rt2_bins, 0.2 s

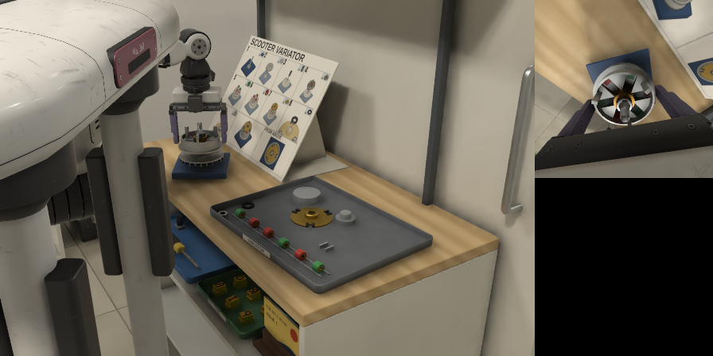R 774 -111 83, 0 -1 -100, 5 -100 1, 105. Base. Camera -541 -380 558, 91 8 -40, 8 -100 -1

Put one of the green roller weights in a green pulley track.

0 128 128 142 128 128 128 13 128 128 128
